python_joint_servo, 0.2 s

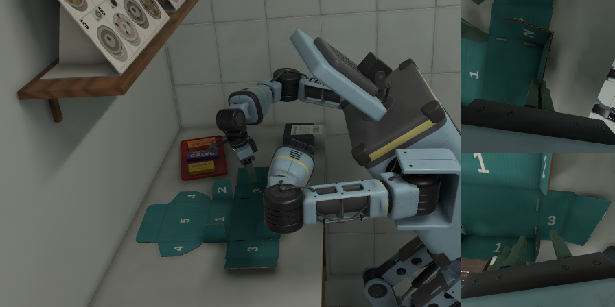R joints 131 27 -94 88 109 -97 45, 512 -124 914, -22 -2 -98, 28 -96 -5, 47. L joints 126 17 -95 122 71 -74 14, 414 -36 868, 27 -27 -92, -96 2 -29, 3. Torso joints 335. Base. Camera 360 1433 1862, 12 -87 -48, -99 -7 -11
right.servo_j([2.283, 0.468, -1.646, 1.537, 1.897, -1.691, 0.782])
right.gripper.move(0.047)
left.servo_j([2.192, 0.304, -1.651, 2.121, 1.241, -1.298, 0.248])
left.gripper.move(0.003)
torso.move(0.335)
base.move(0.000, 0.000, 0.000)

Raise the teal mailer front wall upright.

right.servo_j([2.274, 0.444, -1.625, 1.473, 1.819, -1.686, 0.386])
right.gripper.move(0.054)
left.servo_j([2.169, 0.315, -1.612, 2.003, 1.434, -1.282, 0.107])
left.gripper.move(0.000)
